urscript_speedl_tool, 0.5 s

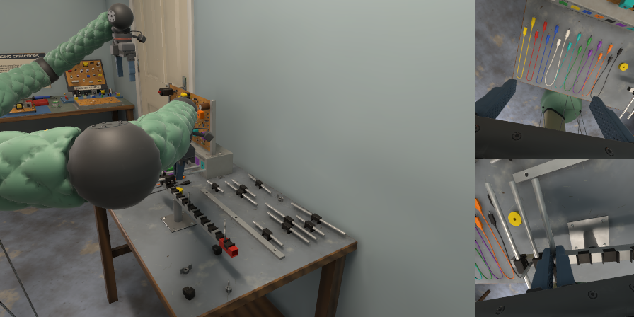R -170 445 952, -11 98 18, 54 21 -82, 6. L -417 208 1316, 0 100 0, 61 0 -79, 110. Camera 577, 1 38 93, 100 -3 0

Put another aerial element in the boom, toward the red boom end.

speedl(in_tool([0.001, 0.006, 0.036, 0.00, 0.00, 0.00]), a=5) # right
rq_move(255) # right
speedl(in_tool([0.000, -0.001, 0.000, 0.00, 0.00, 0.00]), a=5) # left
rq_move(0) # left
